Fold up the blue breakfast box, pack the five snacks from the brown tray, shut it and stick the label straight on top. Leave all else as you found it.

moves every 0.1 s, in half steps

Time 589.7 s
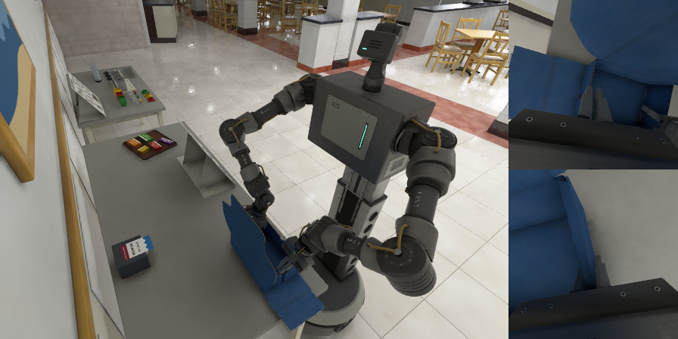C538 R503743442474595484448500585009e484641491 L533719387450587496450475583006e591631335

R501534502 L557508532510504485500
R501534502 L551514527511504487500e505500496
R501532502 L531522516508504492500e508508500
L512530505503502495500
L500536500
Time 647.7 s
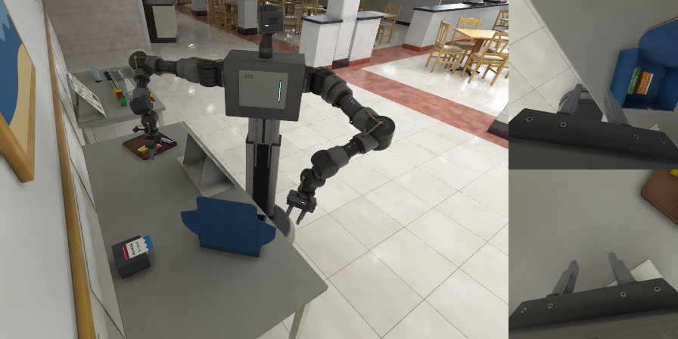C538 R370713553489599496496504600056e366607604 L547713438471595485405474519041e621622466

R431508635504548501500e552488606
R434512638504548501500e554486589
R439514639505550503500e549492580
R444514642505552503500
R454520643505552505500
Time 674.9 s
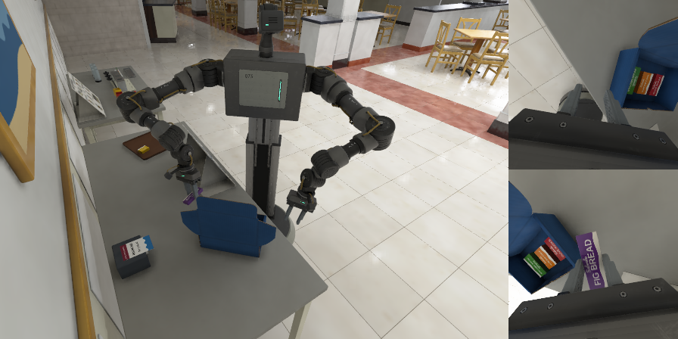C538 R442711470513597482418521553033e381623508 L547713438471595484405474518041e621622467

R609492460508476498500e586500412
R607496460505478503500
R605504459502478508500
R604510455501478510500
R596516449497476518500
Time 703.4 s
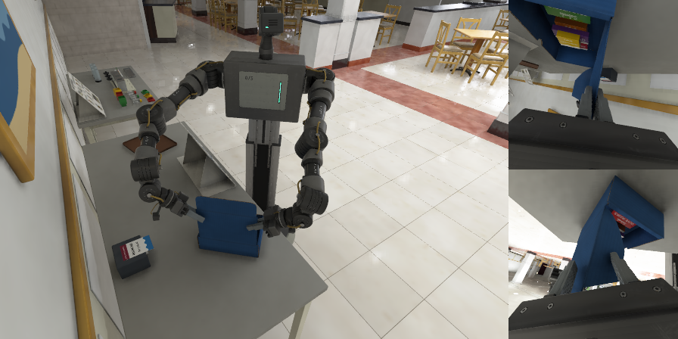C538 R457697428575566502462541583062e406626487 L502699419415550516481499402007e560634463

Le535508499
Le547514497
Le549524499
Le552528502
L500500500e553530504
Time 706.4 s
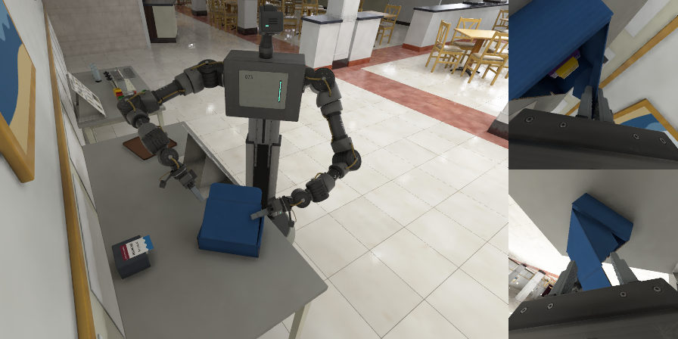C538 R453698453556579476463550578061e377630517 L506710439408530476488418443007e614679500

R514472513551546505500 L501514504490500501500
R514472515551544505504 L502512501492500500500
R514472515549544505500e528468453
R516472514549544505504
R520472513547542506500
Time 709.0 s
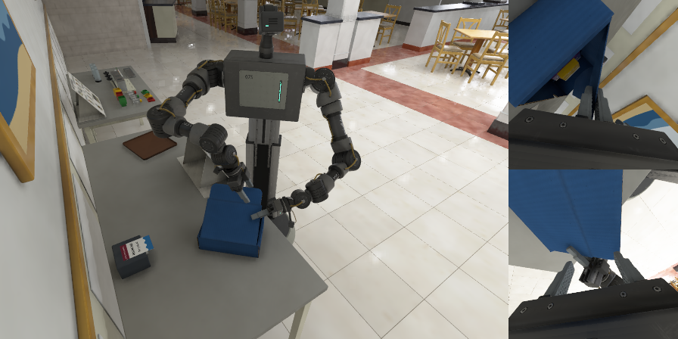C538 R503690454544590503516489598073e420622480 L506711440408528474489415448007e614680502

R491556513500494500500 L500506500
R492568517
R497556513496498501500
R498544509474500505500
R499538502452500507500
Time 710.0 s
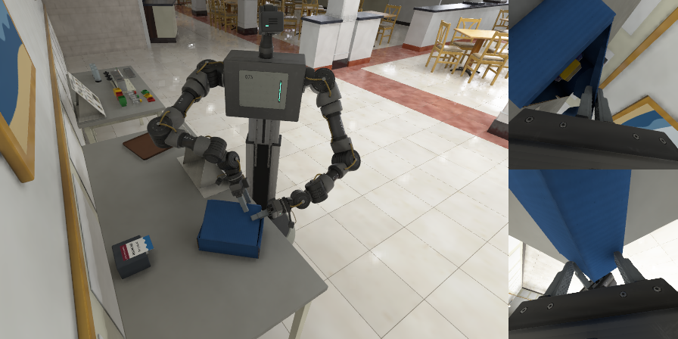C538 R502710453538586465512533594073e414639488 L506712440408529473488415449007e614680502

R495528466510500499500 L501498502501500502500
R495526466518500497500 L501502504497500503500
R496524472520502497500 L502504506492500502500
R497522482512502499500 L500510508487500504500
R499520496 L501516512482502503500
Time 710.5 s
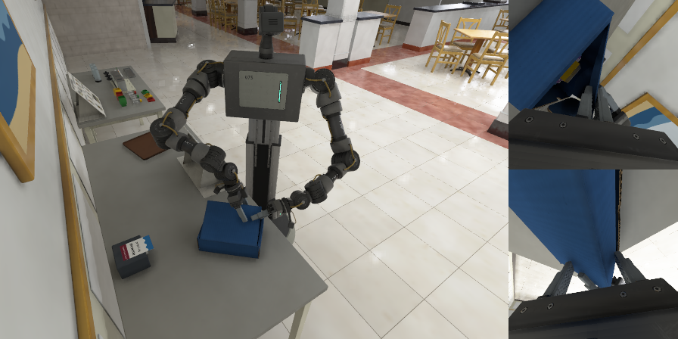C538 R501715447540589476513521597075e417639486 L506714440408525471490411455007e614681503

R499518504502500501500 L501520512480502503500
R500516506 L501520512482500501500
R500516506506500498500 L501520510482500501500
R500514506506500498500 L501518510484500500500
R501510504 L502512506490502501500
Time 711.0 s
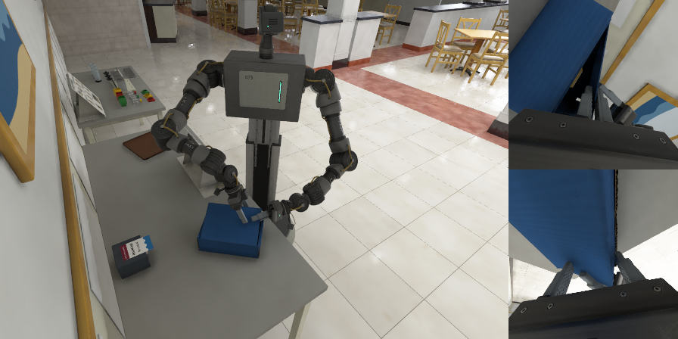C538 R501718449540589478513519597075e418641487 L506717442407519468492405470007e613684507

R501506502 L501508504
hold
hold
R500502506502500501510 L501504502500500500510
R499500513502498501521 L501504502
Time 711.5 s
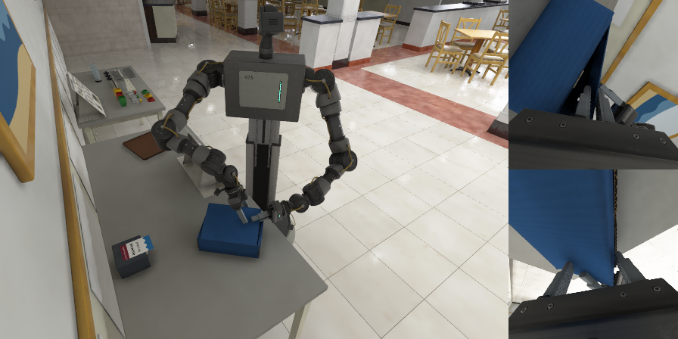C538 R501719449540589478513519597075e418642487 L506718443407518468492405471017e613684508

R499500519 L501504502
R498500517502498499500 L504500499
R497500511 L526500497
L554500493
L575500492
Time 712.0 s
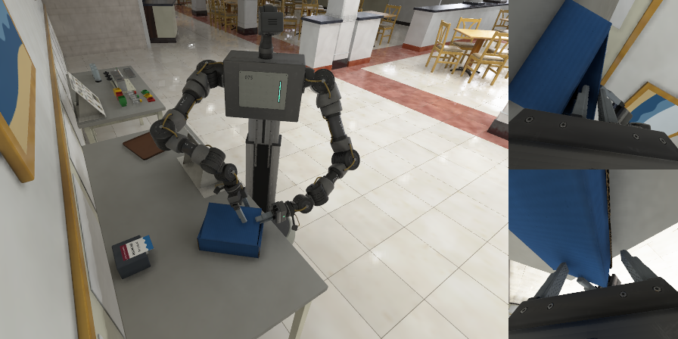C538 R501719452540589479512518598096e417642488 L512718442407518468492405471017e616684508

R502502501502500499500 L575500492501502496500
R502510508504500499500 L555496497499510473500
R504520513506500498500 L537490498494518450500
R502530516 L525486501492522434500
R502532514506500498500 L526486503491522428500
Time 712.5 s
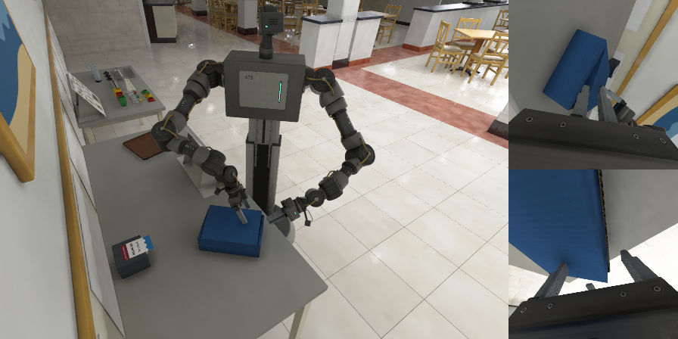C538 R501722454540589481512516598096e417644489 L524717441415547477458412477017e628672501

R501528510 L530484502491524428500
R500522508 L534484501492524427503
R500518506 L534482501492524427500
R501516504 L533480499492524427500
R501512502 L535478499492524427500
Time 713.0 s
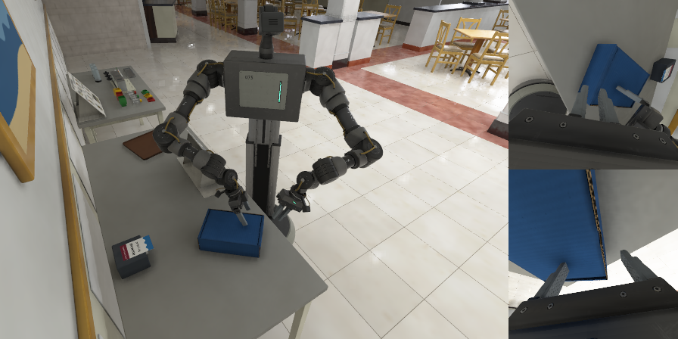C538 R501727455541589482512515598096e417647490 L532713442452586485413451495020e623654480

L535476499492524427500e405398404
L535476499492522425500e391378406
L536474494493520429500e382374418
L525482493495514452500e418416452
hold
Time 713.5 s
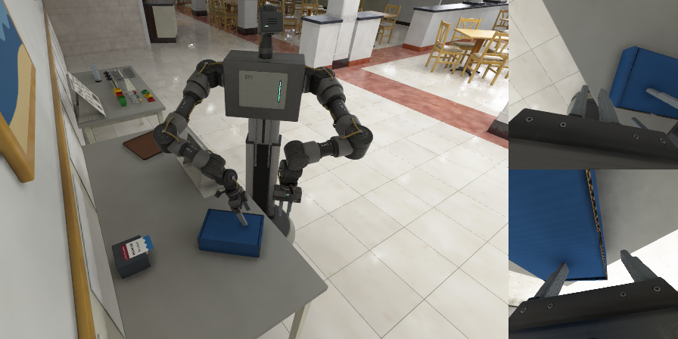C538 R501727455541589481512515598096e417647490 L539707441497598482401499512020e600629461

L504500501
hold
L500500500
R501506502504498501500
hold
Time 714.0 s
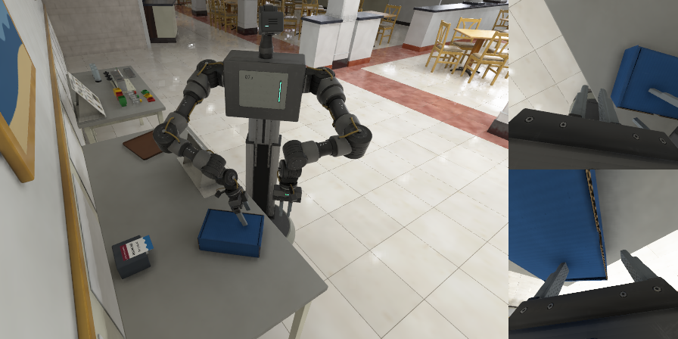C538 R501727455541589481512515598096e417647490 L540707441498598483401500512020e599628461

L499502498
L499502498
hold
L498500499
hold
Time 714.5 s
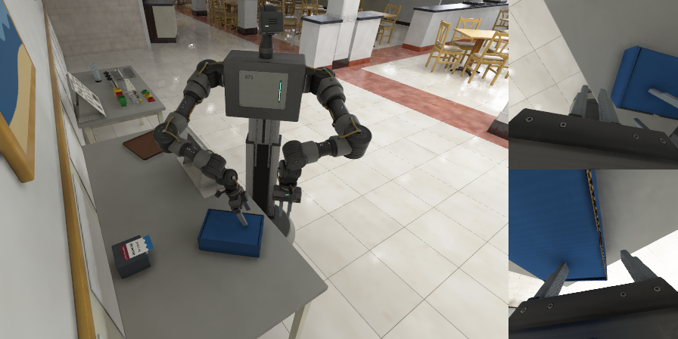C538 R501727455540590481512515598096e418647490 L539707441498598483401500512020e599629461

hold
R501470502 L490508501492498508496e509498502
R498436501 L478514502484498517492e522500504
R490418494502500501500 L472516504479496522500e529502507
R473432493505500505494 L472514505477496523497e527510509
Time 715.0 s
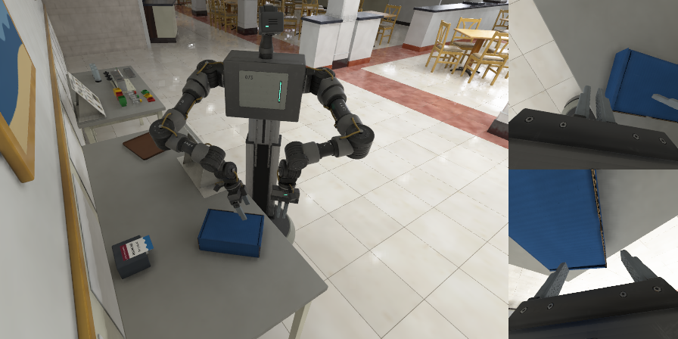C538 R500718455540590483511514598096e416642488 L536710441490596475401492511012e602628461

R446458484508500508500 L472516505477496523500e528520513
R417484477514502513489 L471516506477498523500
R399502472517502516500 L472516504479498522500
R390510470517500518495e481462497 L472518504479496522492
R390512470515500517500 L476520503481496520500
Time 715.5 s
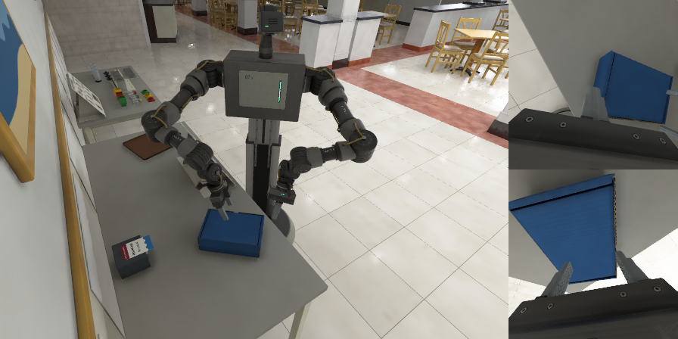C538 R478714449529596494511503599080e410632487 L528714442473585456404475511000e608636465

R388510471515502519494 L478522504482498517500
R391510472515502519500 L482524503485498514500
R392510468515502519496 L488530503489498511500
R399516472515500517500 L492536500492498508500
R412522474514500515500 L494540500
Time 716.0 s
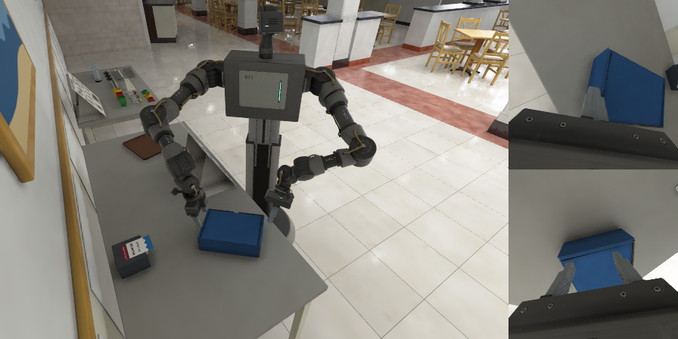C538 R452717442515599506512492599070e410626485 L525721443466578447406467512000e613646471

R444544484509500510500 L496544501
R473564493 L496546501
R496580499501500502500 L498546501
R504580499 L496544501
R510566499 L493544504
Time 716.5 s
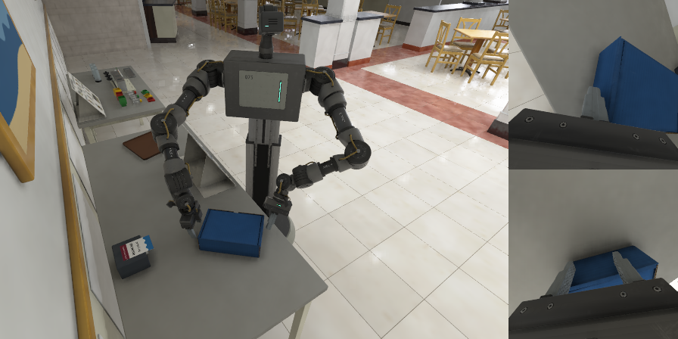C538 R447731440512599509513489599070e418634484 L524731443465578447407466512000e611653474

R514550498 L488540503
R518526497 L484524502
R520510499 L482508501498502501500
R518500503498508501500 L490500492498508501500
R513500511500514500500 L501500481500514500500
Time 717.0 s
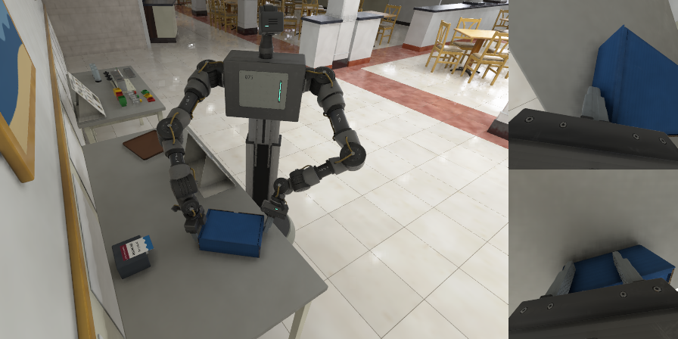C538 R450738441512599509516490598070e424638483 L521737442464577448407466515000e608656475

R515498517500520500500 L508500469501518502500
R517500518500524500500 L508498462501522502500e510470485
R520500521500526500500e473502514 L509498458501526502500
R523500525499528498500 L508498454500530500500
R526498526499530498500 L506500453500530500500
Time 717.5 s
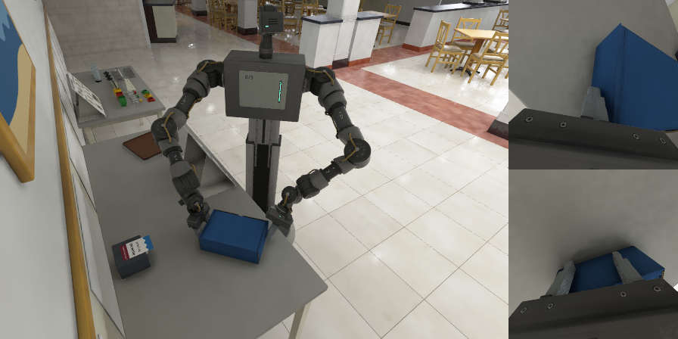C538 R454738446513599506535490593070e418639486 L524737432453577457412466534000e610649472

R530498525499532498500 L506500453500532500500
R532498524499534498500 L503498451500532500500
R534498524499534498500 L501498452500532500500
R533498522500532500500 L498498455500530500500
R535500522502530499500 L497500459500528500500
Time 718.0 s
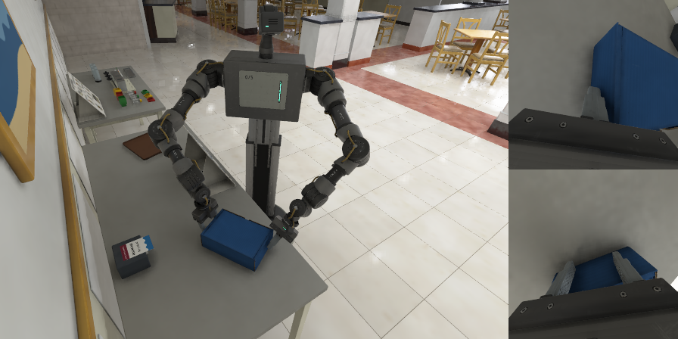C538 R461738452514599502558490581070e413643490 L524737421444577470424466556000e606644468

R536498519499530498500 L498498461500528500500
R533498516499528498500 L494500464501526502500
R528498513499524498500 L493500469501522502500
R522498513500520500500 L497500474500518500500
R505498519 L508500475
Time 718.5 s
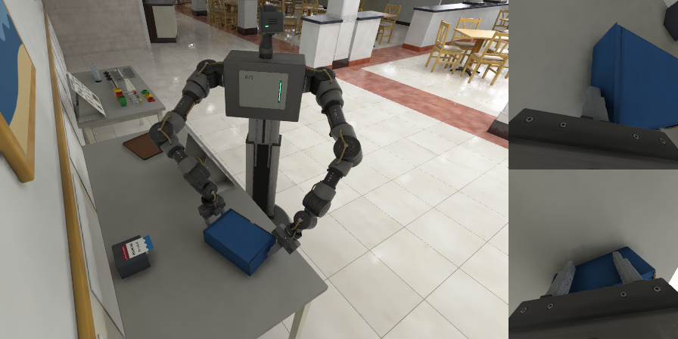C538 R467738456514599499573490568070e413647492 L524737413439577482436466569000e598643465

R488494524 L518494476499504498500
R475470523 L524464489502502491500
R476440517 L521430507503504482500
R478420512e460446499 L517406518504506476500
R480418512e464432491 L517406524505506474500
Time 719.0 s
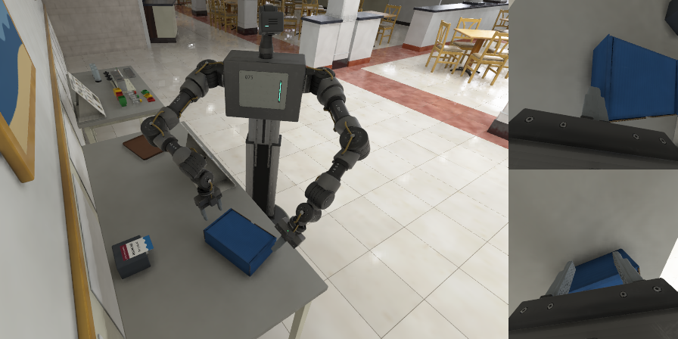C538 R462726460515599499573490567070e406642494 L528723413448584485435472571000e600632462

R480418510e466426491 L517404522505506474500
R480426510502500499500e469428494 L516412520505506474500
R485450506e479448498 L512440513503504482500
L504474507
R501498502
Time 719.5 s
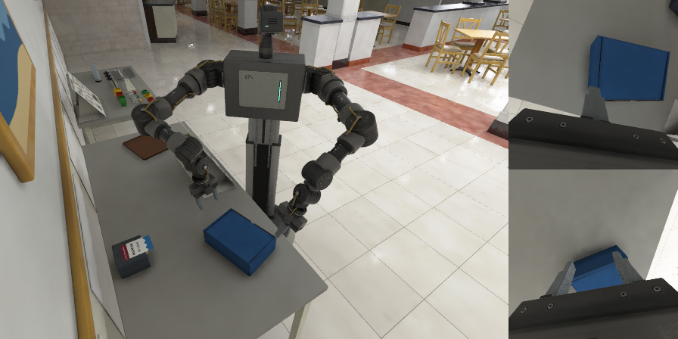C538 R459714462515599499573489567070e400628492 L531709416459591489434479572000e601614459

hold
L502502499
hold
hold
L501500504
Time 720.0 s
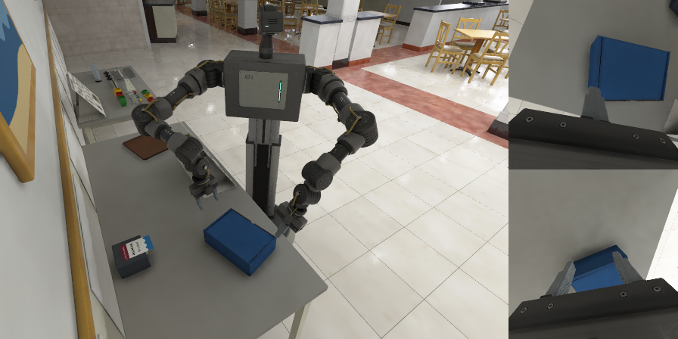C538 R459714462515599499573489567070e400628492 L531709416459591489434479572000e601614459

hold
R500500500
hold
hold
R519502457475490492495
R536502411451480487489
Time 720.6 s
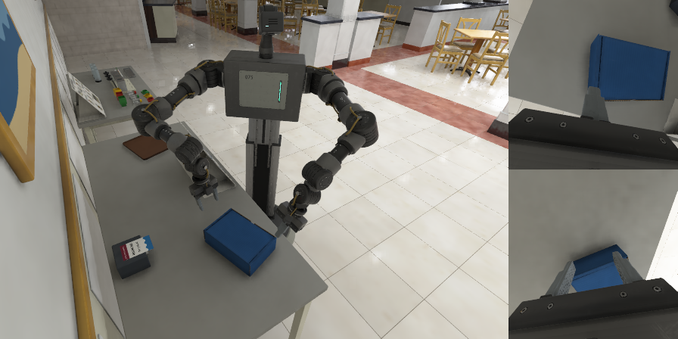C538 R460714459516599495572491569069e399629493 L531709416459591489434479572000e601614459

R535498385435476489500
R515492382433478498495e481524522
R490488387429484507500e476522527
R469484394430488515495
R445484405430494523500
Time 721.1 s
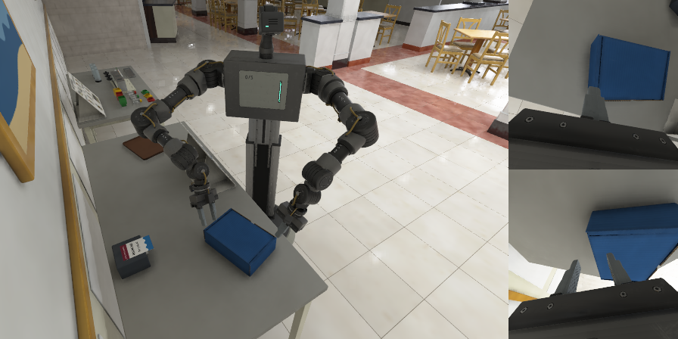C538 R462712432521583448558533574049e395634498 L531709416459591489434479572000e601614459

R428486418433500529495
R409488434437506536500e477530535
R397490451440510539494e488526524
R384496470446516544500e498528517
R374502487449520547495e515538508
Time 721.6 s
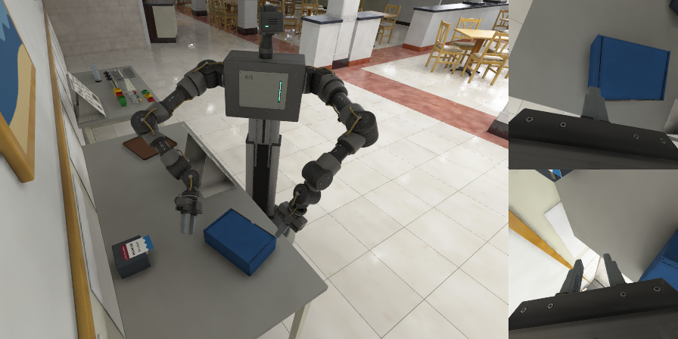C538 R441710417497550414543579544038e391641505 L531709416459591489434479572000e601614459

R373506506454522546500e522554513
R375508522460524544497e527570522
R388510531469524538500e526578532
R404512535476522532500e524572535
R440508525484516519500
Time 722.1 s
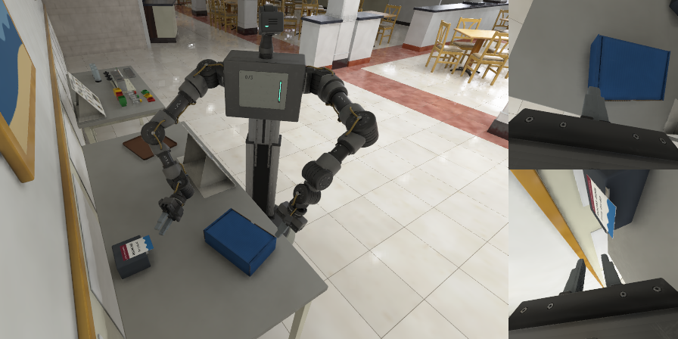C538 R413712421469518407518597513030e396655511 L531709416459591489434479572000e601614459

R475504513
hold
hold
hold
R496522499
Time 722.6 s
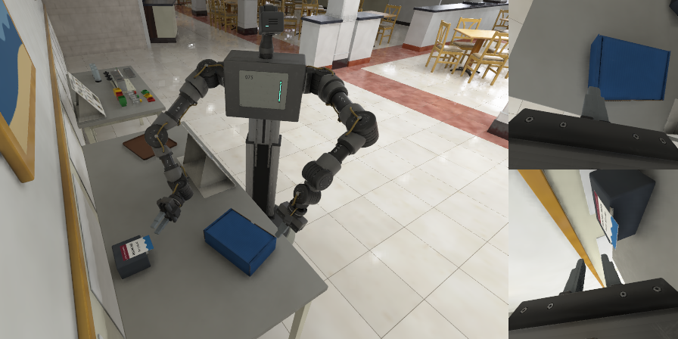C538 R410713423466514407515598509030e397658512 L531709416459591489434479572000e601614459

R494546500500500500496
R493560498
R493556496500498500494
R485540492
R481528491500500500500
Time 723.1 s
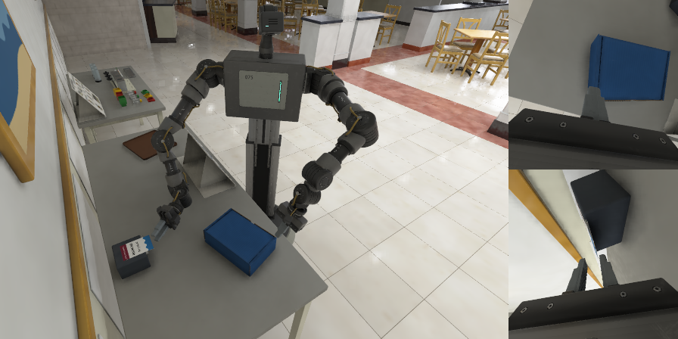C538 R408725422466514407515598509024e403666514 L531709416459591489434479572000e601614459

R473512487
R475508486
R482502488
R493502496500500500497
R500498500500500500497
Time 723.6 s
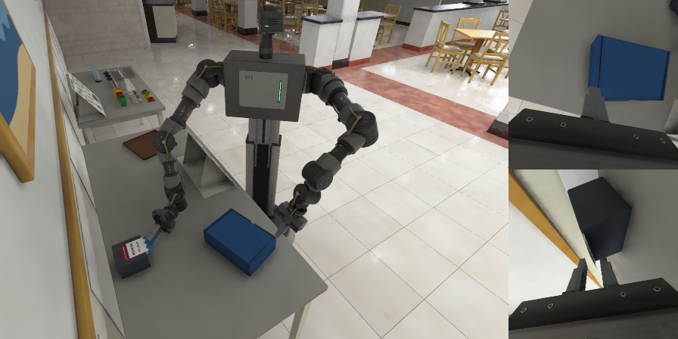C538 R403727419466514407515598509024e404667514 L531709416459591489434479572000e601614459

hold
R500498500500500500479
hold
hold
hold
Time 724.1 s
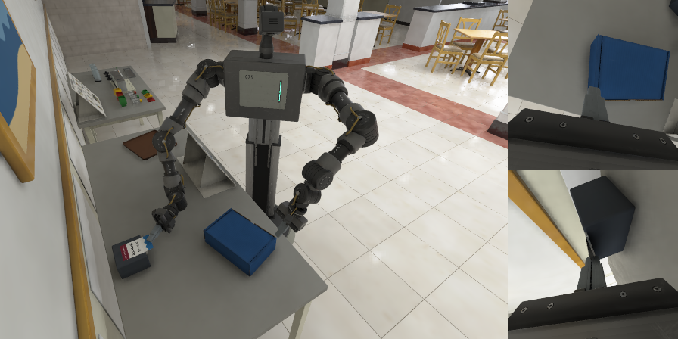C538 R403726419466513407514599508000e403667514 L531709416459591489434479572000e601614459

hold
hold
R500492500e486482495 L507494517503488497500
R500474500 L516490535504474493500
R500456500 L522486548506466492500
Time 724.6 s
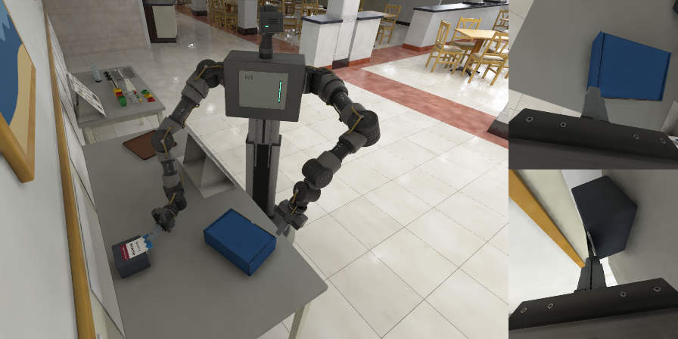C538 R403724419466513407515599509000e402664513 L532708419462592487428480567000e604613459

R502444501 L523488552506466492500
R505432503500498500500 L523486552508466492500e520482505
R512422499500496500500 L522488550508466492500e513482503
R534422497500488500500 L522490548508466492500e509484502
R565426497500478500500 L520492550508466492500e504490501
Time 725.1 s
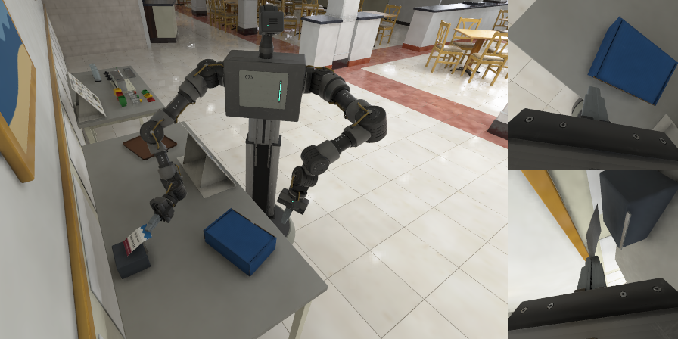C538 R406708419469514406515598510000e392653512 L538705431473595483411482542000e608610460

R591426498500470500500 L520488550508466492500e502488499
R603430499500466500500 L523488552508466492500e498486499
R607430497498464501500e484468494 L522486550508466492500
R607434497498464501500 L522488550508466490500
R610436499500464500500 L522490550508466490500
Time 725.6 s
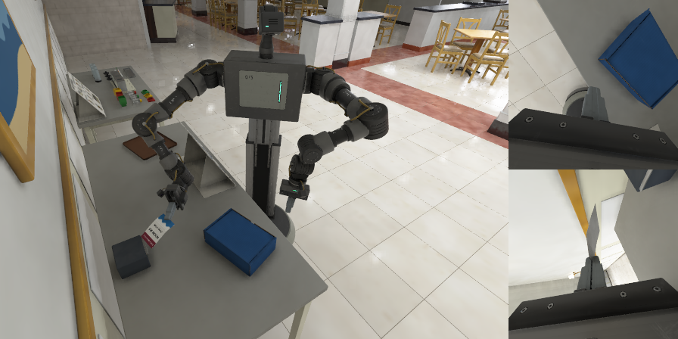C538 R430691419495514401511598513000e388644510 L543703444485597483402487513000e608607460

R612436498500464500500 L520488550506466492500
R614440500500462500500e501456475 L522490550508466492500
R616440499500462500500e506452469 L523490552508466492500
R616442501499462498500e511452466 L523488552508468492500
R616446501499462498500e514456467 L521488552508468492500
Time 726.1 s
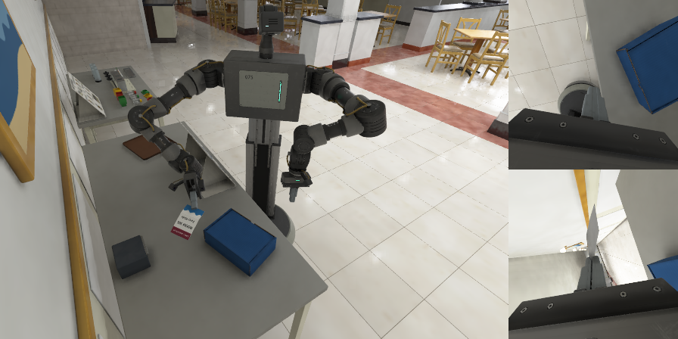C538 R457676418525514404507598516000e389634504 L549700456496599486401494484000e605604459

R615446504500460500500e518456466 L521488552508466492500
R611448503500462500500e521452463 L520490549508468492500e475478492
R607452504500464500500e527454462 L513492534504478493500e478478494
R601458503500466500500e529458463 Le486486495
R590464504501470502500
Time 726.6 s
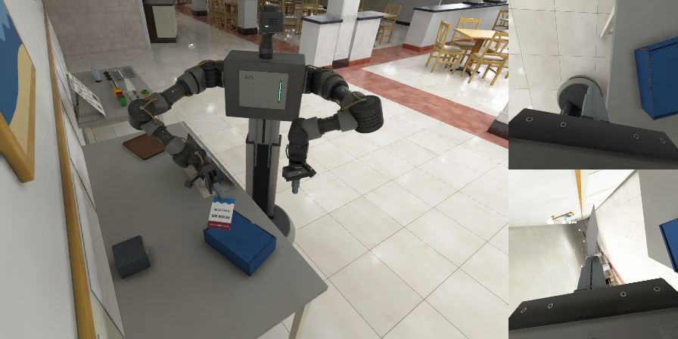C538 R484664419553513416502599517000e394623495 L552697466504599490407500464000e601600458

R582468502500472500500
R552478502500482500500
R521490502
hold
hold
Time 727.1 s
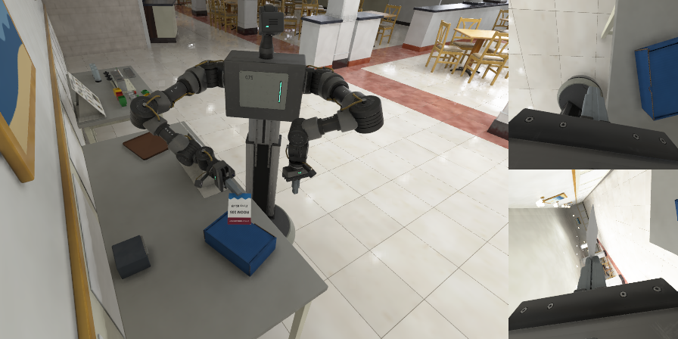C538 R495659420563514423500599517000e398620491 L552698465504599490407500464000e601600458

hold
B500500503
B499500512
B498500526
R504500501 L504500501 B497500540
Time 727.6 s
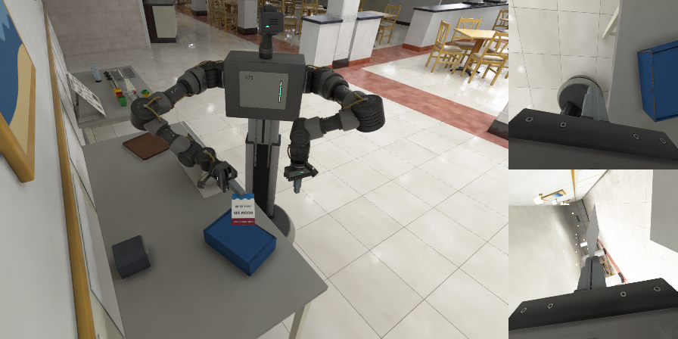C538 R498659419565514425499599517000e401620488 L554698466505599490408501462000e604600462

B496500552
R508500500 B495500562
B495500569
R502498501500498500500 L501500502 B494500575
B494500578
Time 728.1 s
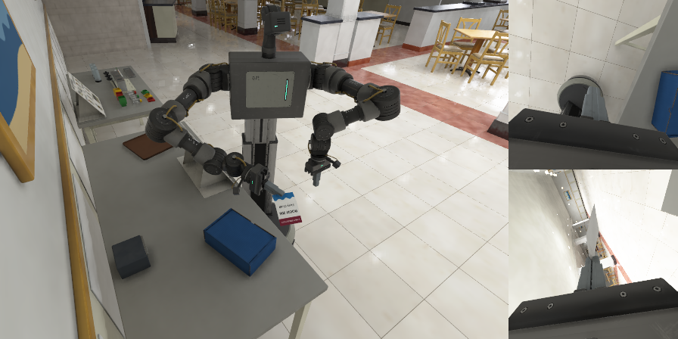C538 R533659420579514440496599517000e425620465 L578698478506599491418500443000e629600486

B494500578
L501498502 B494500578
B494500572
B495500563
B496500555
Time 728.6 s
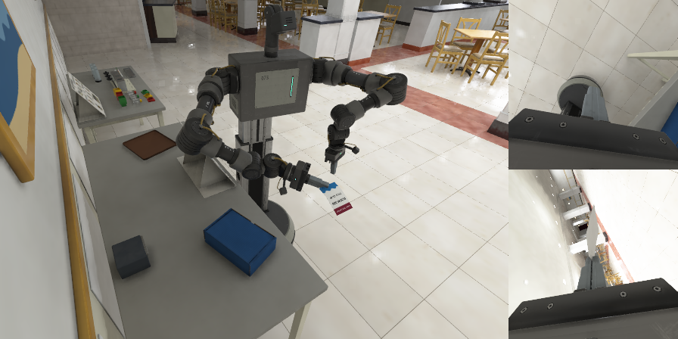C538 R578659434593514466491599515000e457620447 L604698503508599493437500422000e649600521

R496500499 B497500544
L498500499 B498500530
B498500517
R495500497 L497500497 B502500508
R493500498500502500500 B510500507
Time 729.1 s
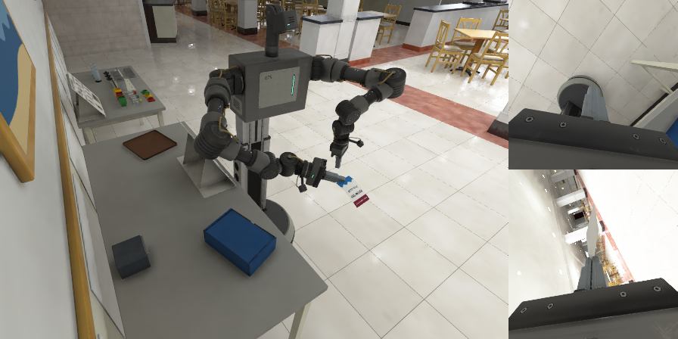C538 R592659442596514476489599513000e471620443 L611698513509599494446500416000e654600535

B522500515
B534501524
R513506494 B544501532
B553502537
B560502543
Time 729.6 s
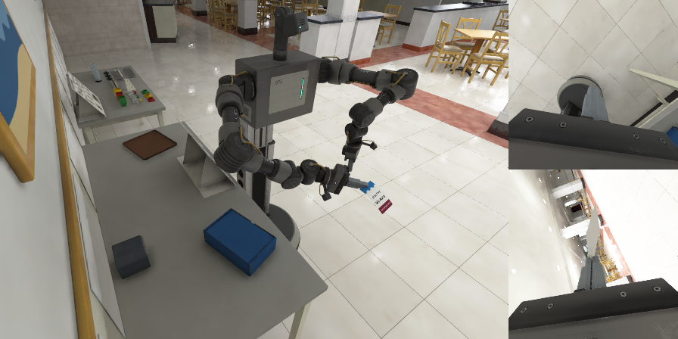C538 R614659433598514484488599513000e494620423 L627698506510599495454500411000e667600532

L501500502 B565503548
B567503550
B567503549
B566503548
B561503546
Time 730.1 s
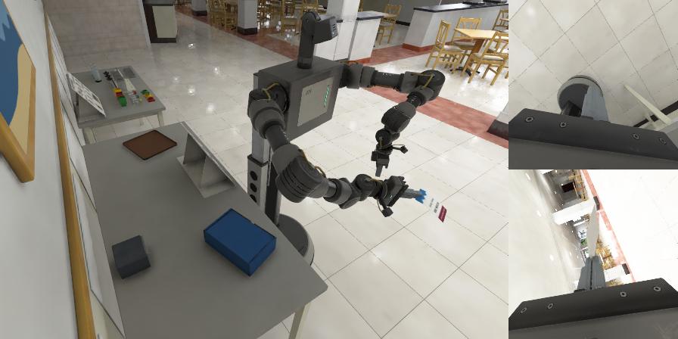C538 R659660424599514502486598510000e542620392 L658698497510599497470500404000e693600531

B556502541
B548502534
B537501527
B526501520
R492496502 B514500510
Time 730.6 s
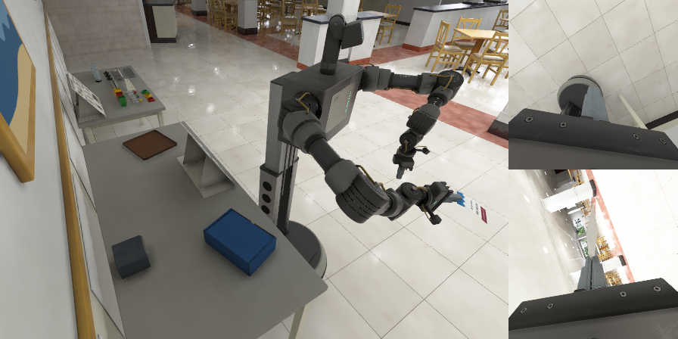C538 R689660422598514514485598509000e577620377 L680698495510599499482500402000e710600533

L492496502 B506500501
B505500491
L496498499 B511500480
R501502496 B518500468
R506506490 L506504492 B524499456
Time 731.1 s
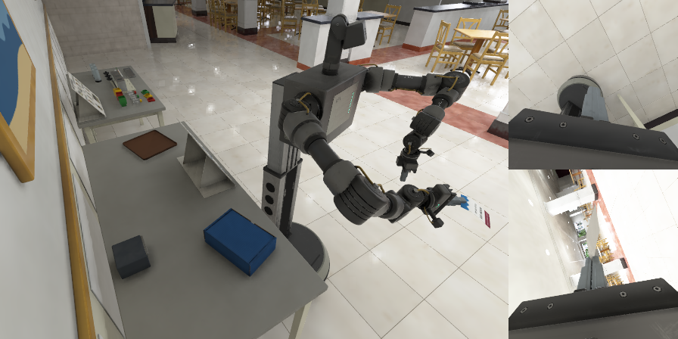C538 R687659414599513509486599509000e574620373 L681697487511599497477500403000e715600522

B529499445
R496500495 L498500494 B534498438
B538498431
B541497424
L499500498 B543497420
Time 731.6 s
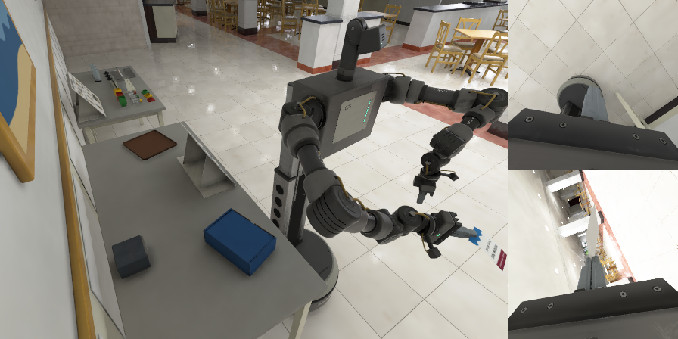C538 R671659376598514486488599512000e552620363 L683697449510599495456500410000e723600476

R499502496 B545497418
B546496417
B545496417
B544496420
B542497426
